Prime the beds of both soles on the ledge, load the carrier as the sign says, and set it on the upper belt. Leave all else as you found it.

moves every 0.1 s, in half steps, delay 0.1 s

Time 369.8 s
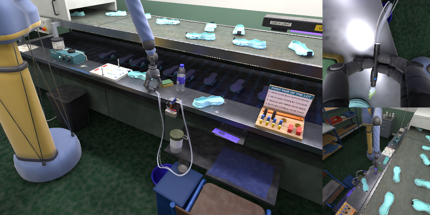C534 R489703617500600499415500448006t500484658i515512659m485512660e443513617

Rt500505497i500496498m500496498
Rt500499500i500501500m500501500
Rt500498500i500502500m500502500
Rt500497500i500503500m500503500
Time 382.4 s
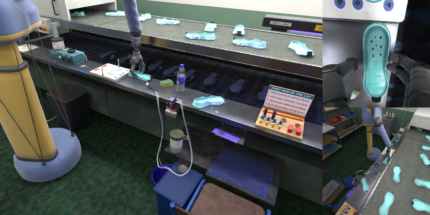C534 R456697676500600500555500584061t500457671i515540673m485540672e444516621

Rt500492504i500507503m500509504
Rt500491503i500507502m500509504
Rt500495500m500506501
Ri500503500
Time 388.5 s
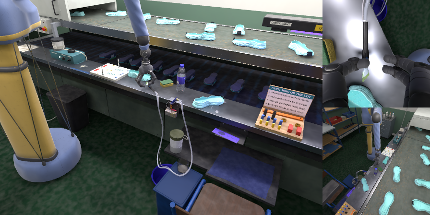C534 R476697623500600500410500457031t500472658i515526660m485526660e443504616

R496506498
hold
hold
hold
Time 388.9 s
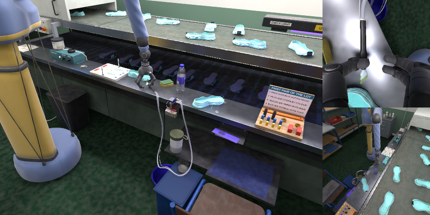C534 R476699623500600500410500457031t500473658i515526660m485526660e443506616

hold
R498500499t500499500
R499502497500502500500
R499504497t500499501
R499504497t500499501
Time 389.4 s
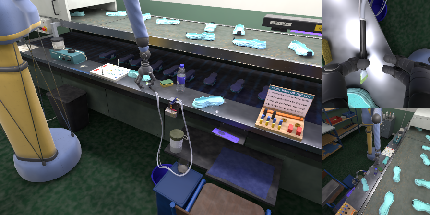C534 R476699623500600500410500457032t500472658i515526660m485526660e443507616

R498506499
R498496499
Rt500498502
R498498499t500498502
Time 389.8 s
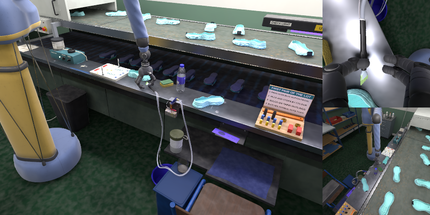C534 R476700623501600500410501457031t500472658i515526660m485526660e443507616

hold
hold
hold
R498502499
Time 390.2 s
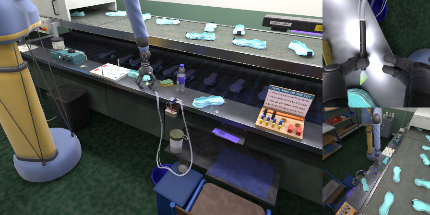C534 R476699623500600500410500457032t500472659i515526660m485526660e443507616

hold
R498492499
R498480499
R498482499
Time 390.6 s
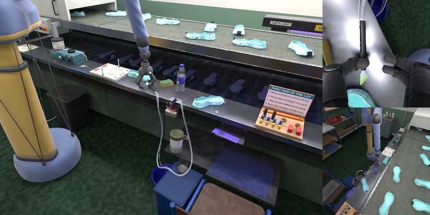C534 R476699623500600500410500457032t500472659i515526660m485526660e443506616

Rt500501500
R496496500t500501499
hold
hold
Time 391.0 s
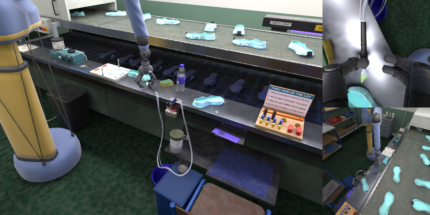C534 R476697623500600500410500457032t500471659i515526660m485526660e443504616

R507498495
R519496490
R532496483
R539496478
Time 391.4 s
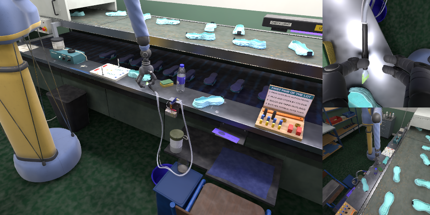C534 R478697622500600500410500457032t500472659i515526660m485526660e443505616

R543500475
R542504477
R526518485
R511528492
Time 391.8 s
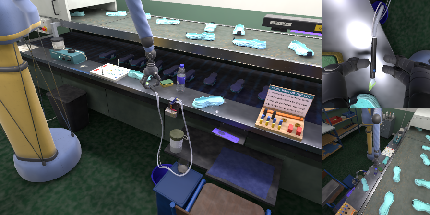C534 R487698618500600500410500457032t500472659i515526660m485526660e443508616

R501528498
R500514500
R497506501
hold
